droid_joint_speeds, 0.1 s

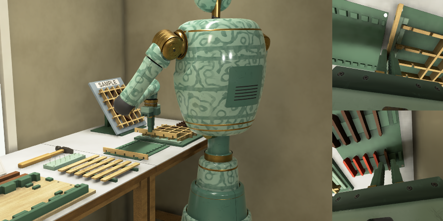R joints 30 23 -25 82 73 -122 34, 473 -270 46, -1 0 -100, 47 -88 0, 16. L joints 26 31 -51 114 82 -127 129, 340 153 62, 0 0 -100, 47 -88 0, 6. Torso joints 414. Base. Camera -1448 1177 569, 83 -52 -20, -53 -85 0

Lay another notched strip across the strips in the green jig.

[0.00, -0.01, -0.01, 0.02, 0.00, -0.02, 0.03, 0.86, 0.35, -0.57, -0.23, -0.48, 0.04, -0.17, 0.26, 1.00, 0.001, 0.000, 0.000, 0.00]
